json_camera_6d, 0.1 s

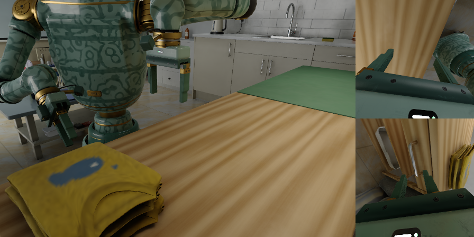R -300 56 662, 51 84 -19, 53 -48 -70, 40. L -26 -68 626, -1 92 39, -74 -27 62, 100. Base. Camera 1083, 1 -92 -38
{"right": {"position": [-0.300, 0.056, 0.662], "rotation": [0.677, -0.258, 0.689, 0.527, -0.483, -0.699], "gripper": 0.040}, "left": {"position": [-0.026, -0.068, 0.626], "rotation": [-0.672, 0.280, -0.685, -0.740, -0.268, 0.617], "gripper": 0.100}, "base": [0.000, 0.000, 0.000]}

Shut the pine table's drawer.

{"done": true}
